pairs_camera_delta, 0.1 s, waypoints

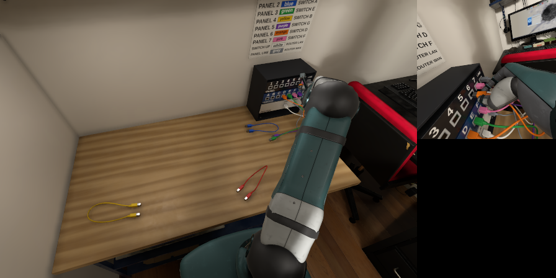R 453 -253 941, -21 -29 93, 96 -24 14, 2, tips 15 35 124, 16 59 125, 7 45 63. Base. Head -15 49. Camera 1562, 0 -66 -75

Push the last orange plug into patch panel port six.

position x=+0 y=-3 z=+1 rotation rx=-1.3 ry=+0.3 rz=-1.2 grip=-2 thumb thumb_x=+2 thumb_y=+15 thumb_z=-5 index index_x=+2 index_y=-14 index_z=-5 middle middle_x=+0 middle_y=+0 middle_z=+1 | base forward=+0 left=+0 turn_left=+0.0
